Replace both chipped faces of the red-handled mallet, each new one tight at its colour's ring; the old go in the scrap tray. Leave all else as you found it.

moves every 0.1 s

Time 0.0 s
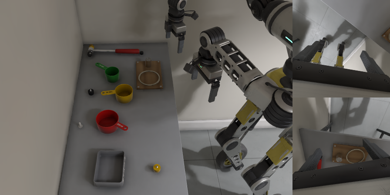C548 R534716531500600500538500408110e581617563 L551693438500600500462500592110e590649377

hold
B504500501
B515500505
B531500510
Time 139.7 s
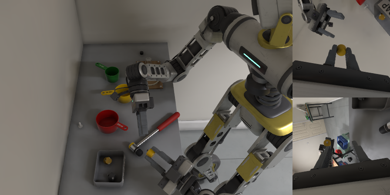C548 R499709400507556418480582554056e534718492 L504703379426487566443563448024e615700330

R507533532526494531508e494493529 L499500499535506464500
R507532533528492530500e492490524 L499500499536506463500
R507532533529490527508e490489519 L499499499536505463500
R507530532530489524500e489489513 L499499499535504462500
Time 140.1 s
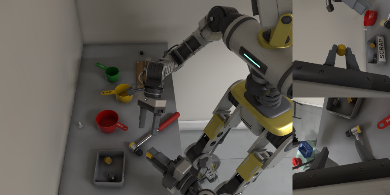C548 R503723414483583447444537574072e531714503 L503703379426492567487599497024e612691325

R506524528526490519503e491491507 L499499499535503462500
R504516520519493513500 L499499498535502462500
R502510511512496507500 L499499498535502462500
R500504504 L499499499536501462500
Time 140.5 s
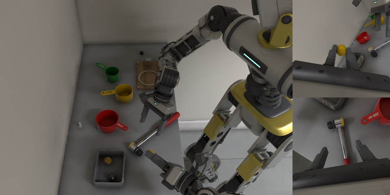C548 R505731423469590471432500573075e528711505 L503703378427500568542578546024e609681321

L499499500536500462500
L499499500535499462500
L499499499535498462500
L499499498535497461500
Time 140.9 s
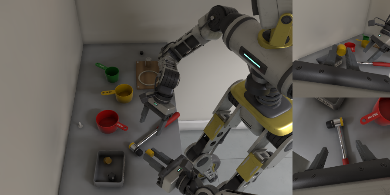C548 R505731423469591471432500573075e528711505 L502702378427506568568511572024e606672318

L499499498535497461500e489473497
L499499499535496462500
L499499499534495462500
L500499500534494462500
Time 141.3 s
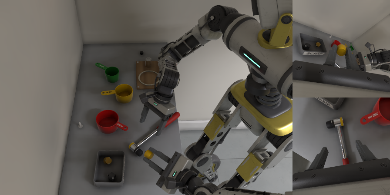C548 R505731423469591471432500573075e528711505 L502702377428513569548438562024e601661318

L500499499534493462500
L499499499535492461500
L499499499534492461500
L499499499534491462500
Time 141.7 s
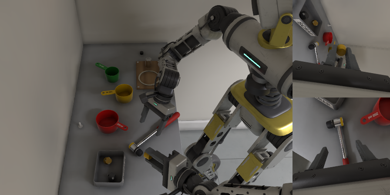C548 R505731423469591471432500573075e528711505 L502702377430519569494402521024e597651319

L499499499533490463500
L499499499532489464500
L499499499527490469500
L500500500519493478500
